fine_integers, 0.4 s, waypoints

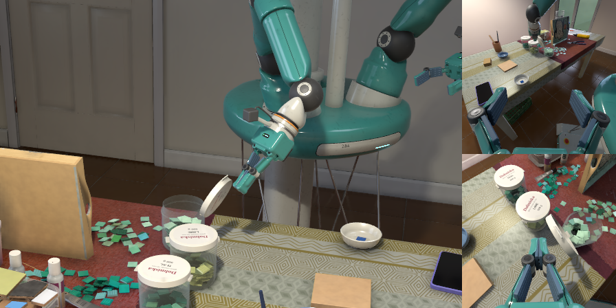R 527 -525 927, 13 -68 -72, -98 -19 0, 0. L 414 42 1046, 14 -94 -31, -99 -13 -6, 96. Camera 1796 -1175 1573, -83 41 -38, 43 90 3
52721,-52533,92665,19612,-16138,7868,0,41392,4159,104593,15314,-14015,11728,9600

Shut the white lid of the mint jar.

50577,-54094,93237,19614,-16186,7941,24,41369,4157,104601,15312,-14019,11733,9600
